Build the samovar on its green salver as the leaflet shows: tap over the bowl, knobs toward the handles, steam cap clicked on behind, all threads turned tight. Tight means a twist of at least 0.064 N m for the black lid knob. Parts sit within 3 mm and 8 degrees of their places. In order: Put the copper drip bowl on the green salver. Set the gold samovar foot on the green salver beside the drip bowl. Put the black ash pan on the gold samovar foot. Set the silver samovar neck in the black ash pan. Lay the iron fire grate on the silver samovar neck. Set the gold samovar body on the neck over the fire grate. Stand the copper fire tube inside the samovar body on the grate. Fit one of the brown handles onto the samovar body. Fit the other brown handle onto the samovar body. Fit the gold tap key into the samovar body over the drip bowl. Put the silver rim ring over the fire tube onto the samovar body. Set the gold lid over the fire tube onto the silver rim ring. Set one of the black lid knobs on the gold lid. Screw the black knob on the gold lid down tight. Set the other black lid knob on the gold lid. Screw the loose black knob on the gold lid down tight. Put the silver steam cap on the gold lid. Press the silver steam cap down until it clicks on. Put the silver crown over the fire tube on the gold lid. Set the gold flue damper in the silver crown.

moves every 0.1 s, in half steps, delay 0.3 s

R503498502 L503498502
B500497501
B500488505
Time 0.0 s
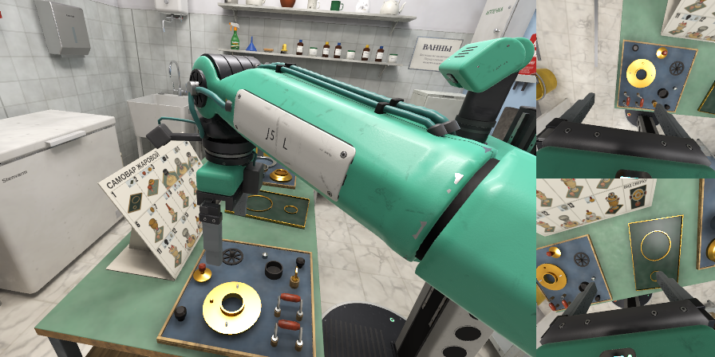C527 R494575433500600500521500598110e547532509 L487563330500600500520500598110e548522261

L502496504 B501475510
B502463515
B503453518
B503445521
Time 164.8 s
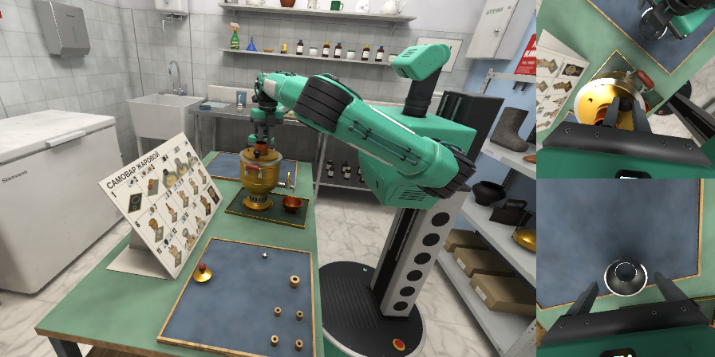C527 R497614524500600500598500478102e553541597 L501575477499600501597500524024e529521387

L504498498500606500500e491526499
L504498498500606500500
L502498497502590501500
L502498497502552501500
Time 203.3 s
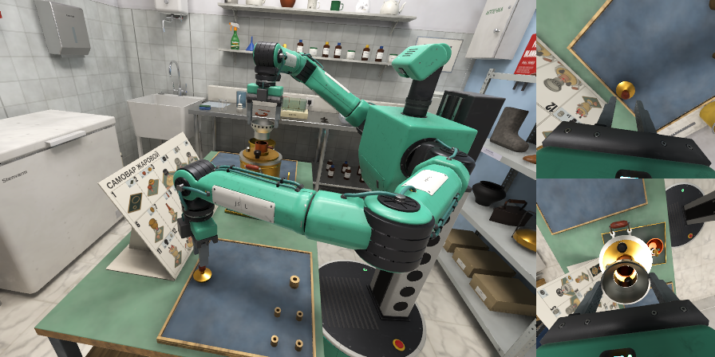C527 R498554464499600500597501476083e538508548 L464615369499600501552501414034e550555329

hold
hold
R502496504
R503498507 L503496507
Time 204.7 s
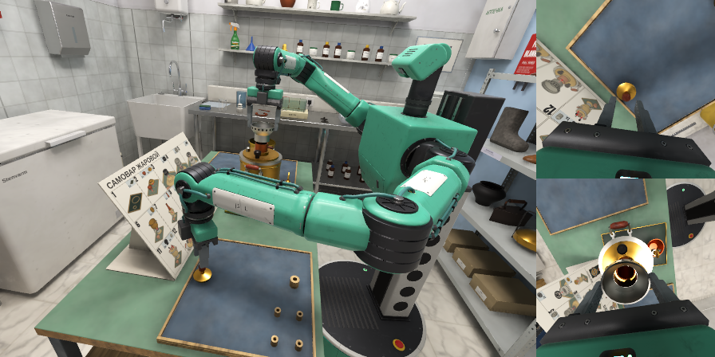C527 R498556465499600500597501476083e537509549 L464616369499600501552501414034e550556329

R502508501 L502508501
R503508502 L503508500
R503508502 L503508502
R503508502 L503508502
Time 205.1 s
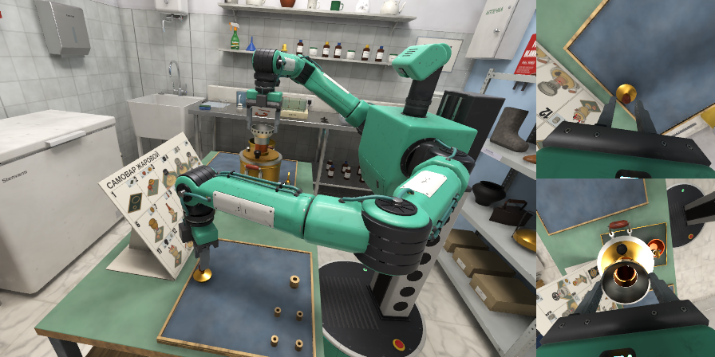C527 R498558465500600501597500476083e537510549 L465618369499600501552501414034e550557329

R503508502 L503508502
R503508502 L502508501
R503508502 L502508501
R502508501 L502506501
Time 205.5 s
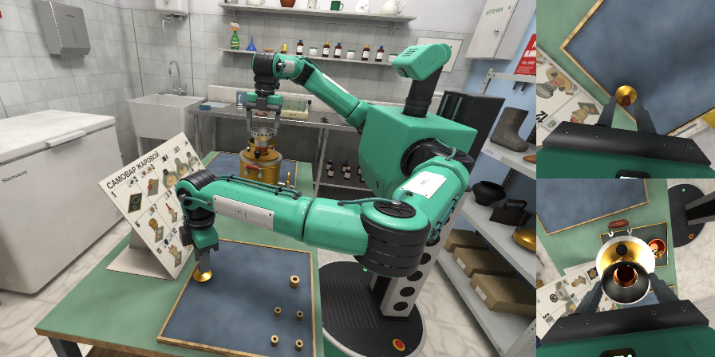C527 R498560465500600501597500476083e536511549 L465620369499600500552501414034e550558329

R502508501 L502506501
R503508502 L502504501
R503508502
R502506504
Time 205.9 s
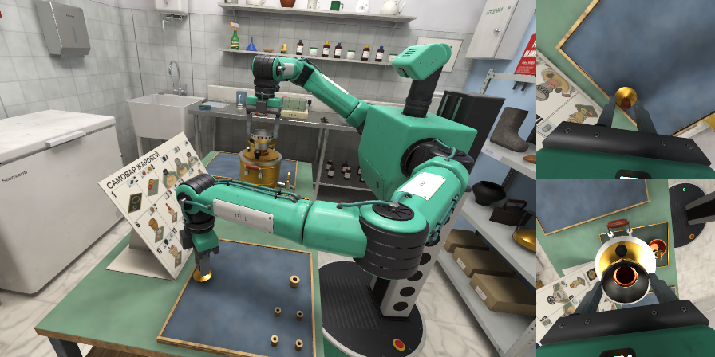C527 R498562465500600501597500476083e536512549 L465622369499600501552501414034e550559329

R502504504
R502504501
R502504501
hold
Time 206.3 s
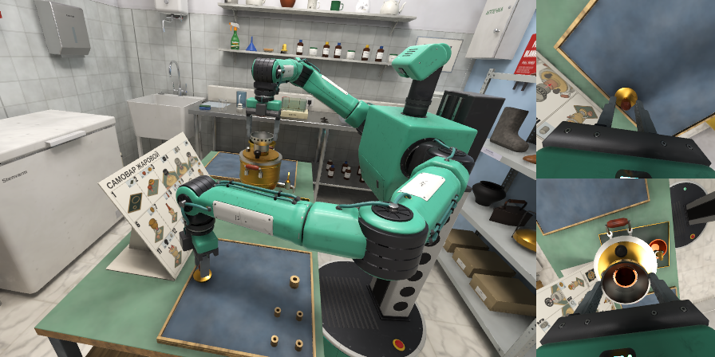C527 R498564465500600501597500476083e535513550 L465623369499600501552501414034e550559329

R503502502
hold
hold
R502498501500500500500
hold
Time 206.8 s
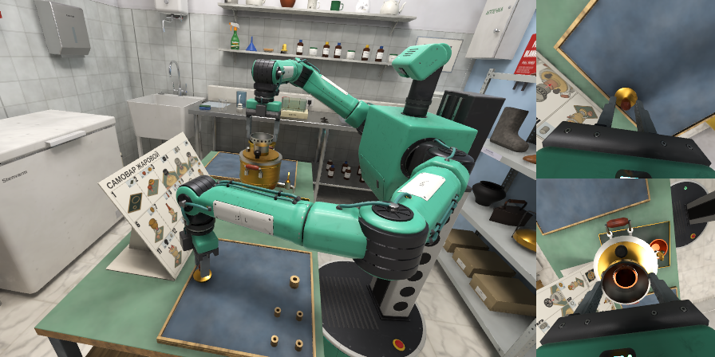C527 R498565465500600500597500476083e535513550 L465623369499600501552501414034e550559329

hold
R503498502
R503498502500500500511 L503496502500500500466
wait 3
R502496504 L500496503
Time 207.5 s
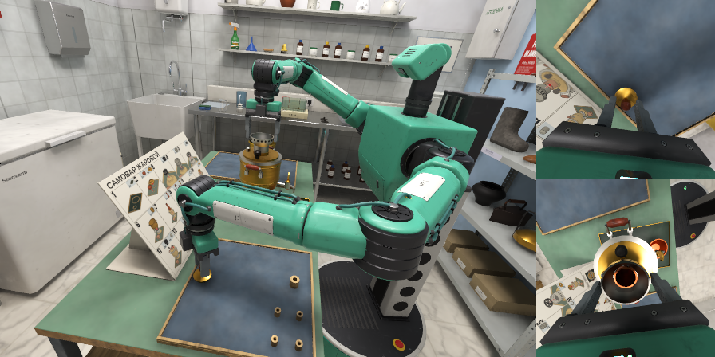C527 R498565465500600500597500476094e535513550 L465623369499600501552501414024e550559329

R503482507 L500480503
R506464512 L501456506
R517456542 L504424515
R528456574 L510402527
R537468603 L516396546e492460511
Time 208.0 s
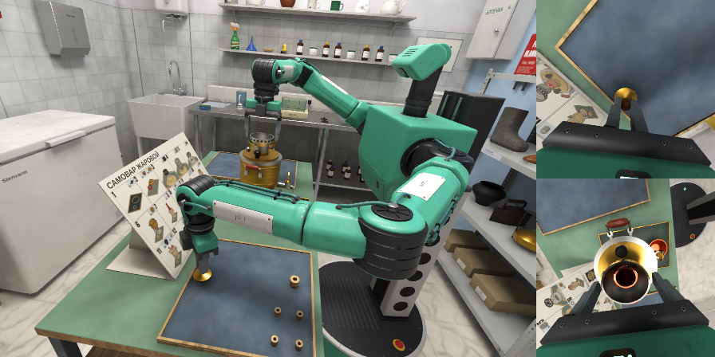C527 R498564465500600500597500476094e536513550 L465622369499600501552501414016e550559329

R540480615 L522402562e488458516
R541486621 L525414575e485462521
R542488619 L529424583e479470526
R542488619 L533428595500498500500e474470533
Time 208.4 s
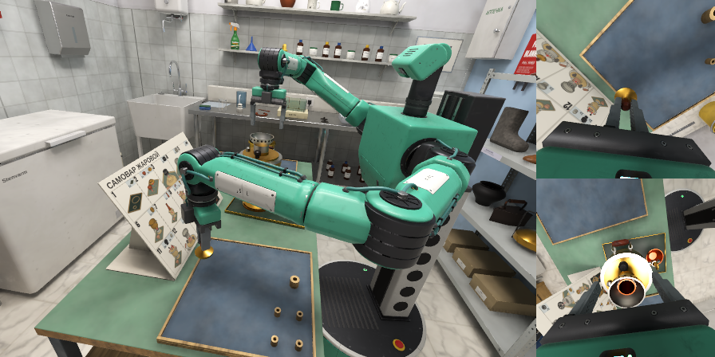C527 R501556475500600500597500476094e541511563 L466607373499600501552501414016e550552330

R542486616 L537426603e472464539
R539488607 L537426606e470462545
R532490592 L536424607e468460551
R523496564 L536426605e467460555
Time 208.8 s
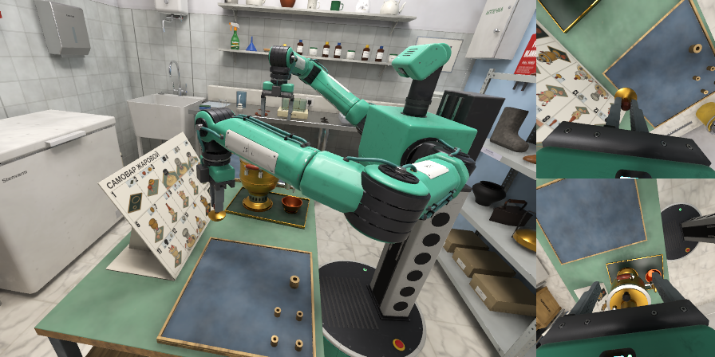C527 R511553503500600500597500476094e554513585 L472588391499600500552501415016e546545335

R514504535 L537428603e468458561
R508504513 L537428603e470458565
L536426605e473454572
R503498500 L537426603e475454576
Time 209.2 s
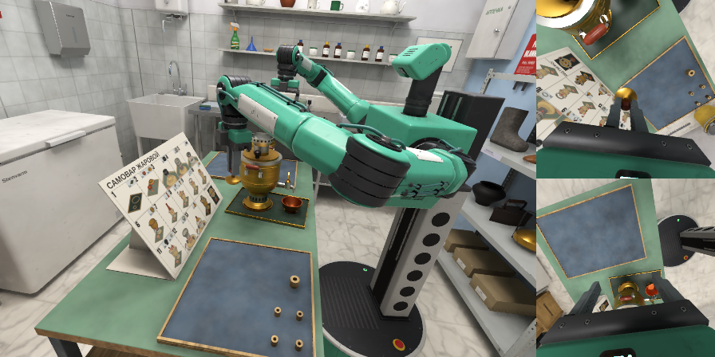C527 R518552522500600500597500476094e566518599 L480572414499600500552501415016e541536344

L537426603500498500500e484442580
L536430597e496432578
L532440592e497442576
L531464587e491466570
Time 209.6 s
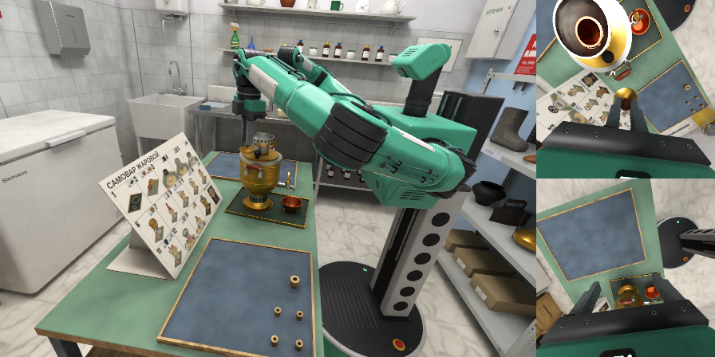C527 R519553524500600500597500476094e567519600 L488557436499600500552501415016e535526359

L529494583e487488562
L523534561e485510538
L514564535e482528514
L507564510e484532498
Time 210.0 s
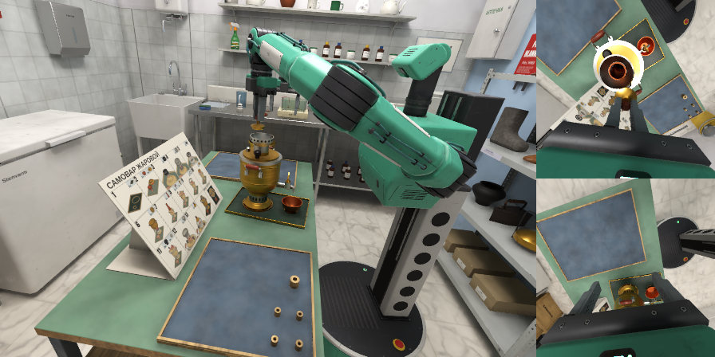C527 R519553524500600500597500476094e567519600 L494546454499600500553500415016e535514375

L503544500e489526495
L504520498e495512496
hold
hold
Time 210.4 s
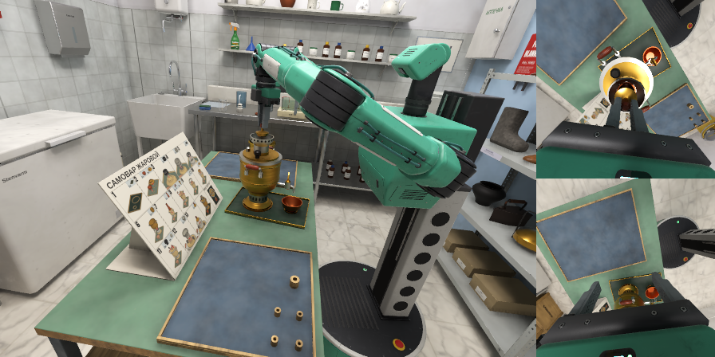C527 R519553524500600500597500476094e567519600 L498556466499600500553500415016e532517380

hold
hold
hold
R502498497 L502498497
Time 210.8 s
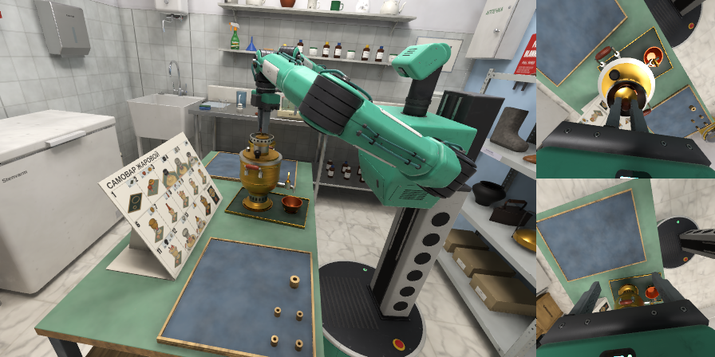C527 R519553524500600500597500476094e567519600 L498559466499600500553500415016e531518379

R502498494 L503500492
R503498492
R502498494
hold
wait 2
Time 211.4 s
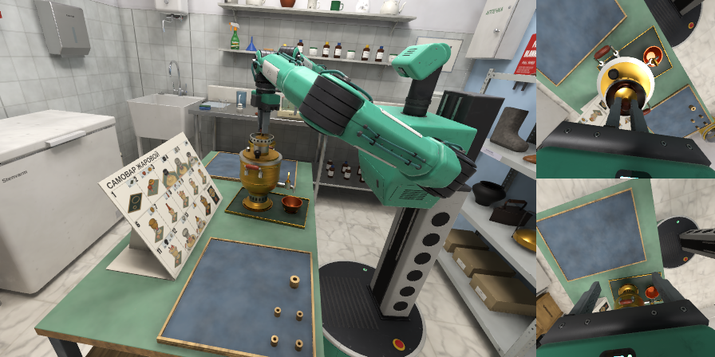C527 R519553524500600500597500476094e567519600 L498559465499600500553500415016e531519379

L501502498
L501506498502500501500
L503508500
L504508498
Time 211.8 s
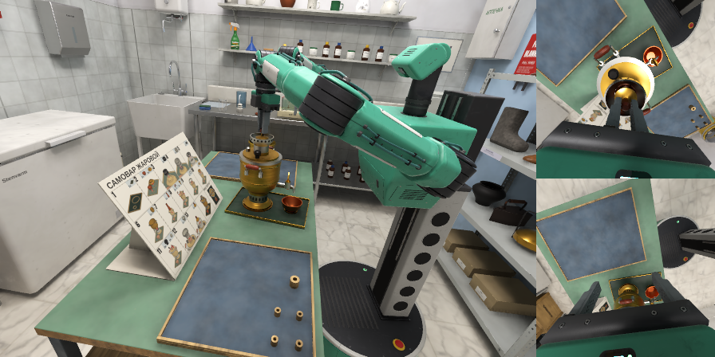C527 R519553524500600500597500476094e567519600 L498559465499600500553500415016e531519379

L502508497
L501510498
L501508498
L503506500
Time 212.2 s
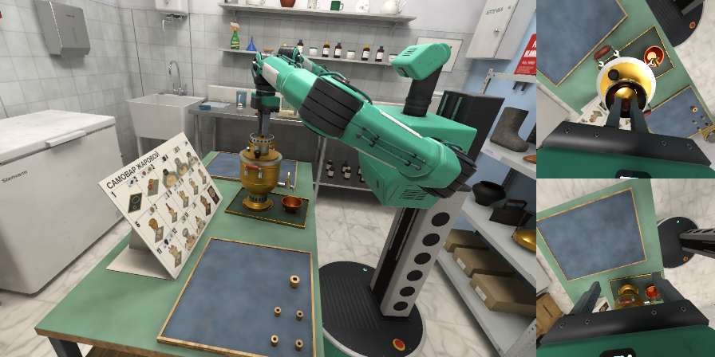C527 R519553523500600500597500476094e567519600 L498561465499600500553501415016e531520378

L504504498
L502504497
hold
hold
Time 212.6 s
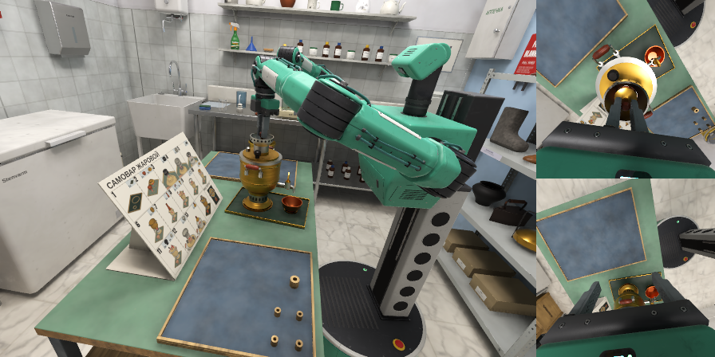C527 R519553524500600500597500476094e567519600 L498563465499600500553501415016e530521378

hold
L502502497499500502511
hold
hold
hold
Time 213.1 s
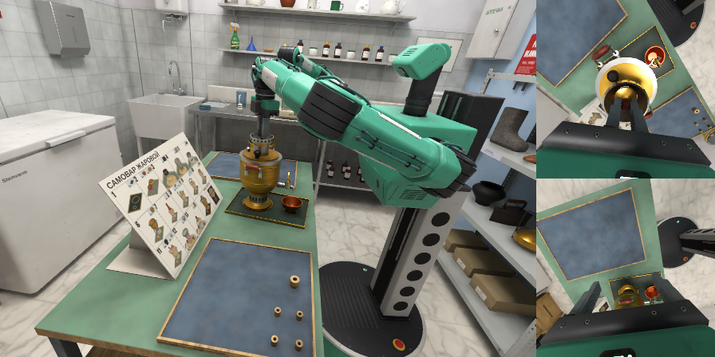C527 R519553524500600500597500476094e567519600 L498563465499600501553501415016e530521378

L504488498
L504472498501500498500
L505454489e511478498
L511434471
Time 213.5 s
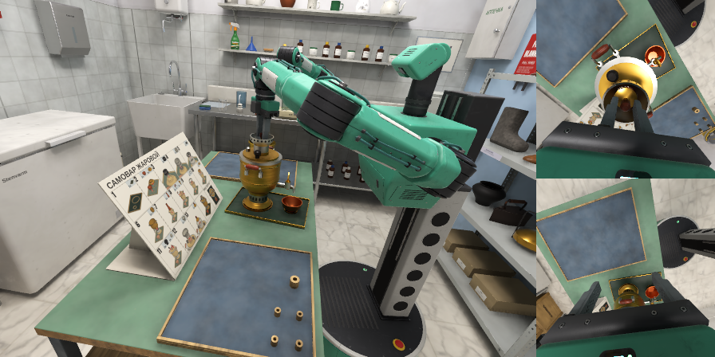C527 R519553523500600500597500476094e566519600 L498564465498600500553501415027e530521378

L520432448
L529450425
L534474409
L538492396e539510405
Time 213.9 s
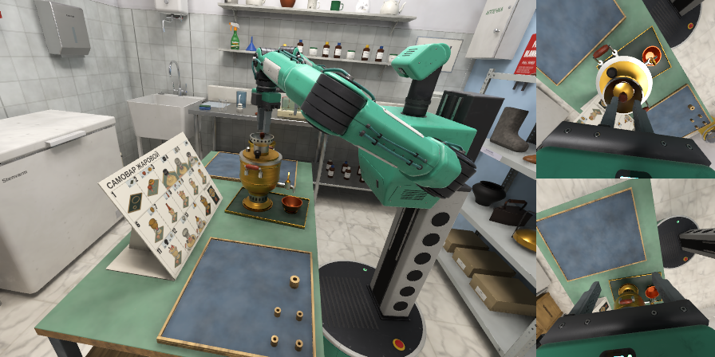C527 R519553524500600500597500476094e567519600 L499555463499600501553501415027e533517376

L539500390500500500500e546514402
L542502390e550520403
L542502390e554524408
L542502390e559526412
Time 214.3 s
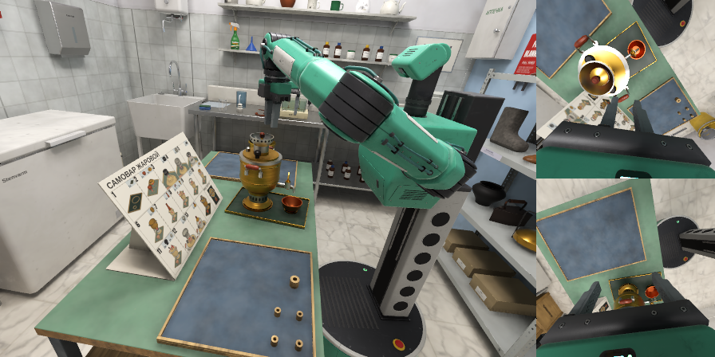C527 R519553523500600500597500476094e567519600 L505548445499600501553501415027e539516360

L539502398e557528420
L533502413e551526436
L525504434
L516506460
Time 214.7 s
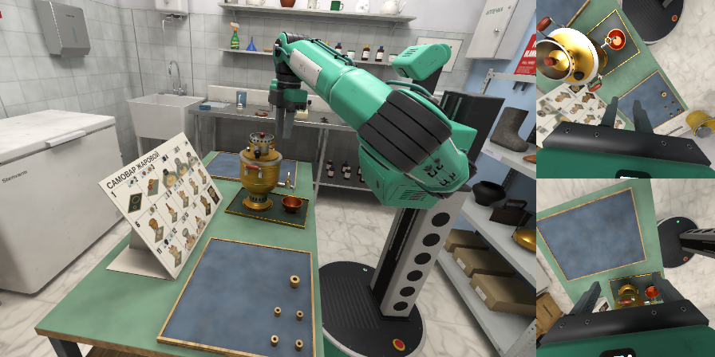C527 R519553523500600500597500476094e567519600 L512549424498600501553502415027e551521339

R502498501 L508506481
L505504494
hold
hold
